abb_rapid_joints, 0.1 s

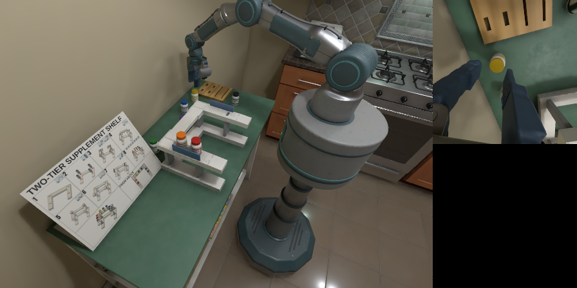R joints 14 72 57 0 51 -76, 725 -177 126, 0 0 -100, -88 47 1, 45. Torso joints 434. Base. Camera 124 814 844, 29 -63 -72, -89 -45 4
MoveAbsJ [14.3,72.4,57.0,0.2,50.6,-76.2], vmax, fine, tool0;
g_MoveTo 44.9;
Set_torso [434.3];
Set_base [0.0,0.0,0.0];

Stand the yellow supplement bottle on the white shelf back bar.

MoveAbsJ [14.4,74.4,55.4,-0.1,49.8,-76.5], vmax, fine, tool0;
Set_base [0.0,-0.2,0.0];
